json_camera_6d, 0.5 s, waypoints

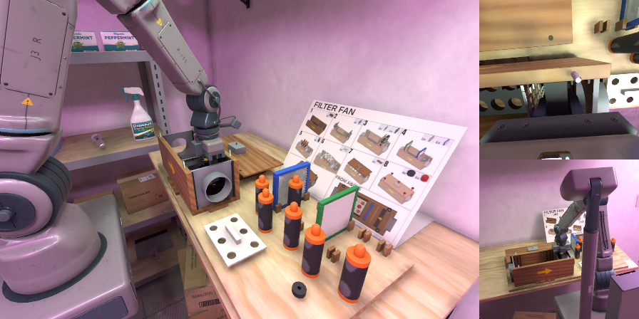R -83 46 662, 4 90 43, 50 35 -79, 31. Base. Camera 416, -4 -90 -42
{"arm": {"position": [-0.083, 0.046, 0.662], "rotation": [0.867, -0.244, 0.436, 0.498, 0.353, -0.793], "gripper": 0.031}, "base": [0.000, 0.000, 0.000]}

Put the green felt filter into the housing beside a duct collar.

{"arm": {"position": [-0.072, -0.042, 0.611], "rotation": [0.866, -0.245, 0.435, 0.498, 0.352, -0.793], "gripper": 0.031}, "base": [0.000, 0.000, 0.000]}
